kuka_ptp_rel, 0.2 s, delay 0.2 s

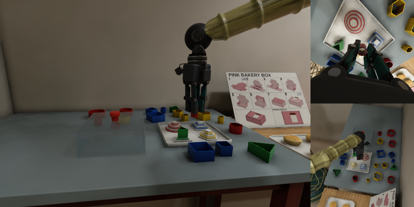R joints 137 45 41 111 -63 -70 42, 682 -259 100, -1 -1 -100, 9 -100 1, 21. Torso joints 523. Camera 234 107 233, 88 -42 -21, -42 -91 1

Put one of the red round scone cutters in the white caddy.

PTP_REL {A1 -1.58, A2 -2.19, A3 0.93, A4 -2.22, A5 0.69, A6 0.32, A7 0.01}
GRIP(18.9)
SET_torso({t1 -1.0})
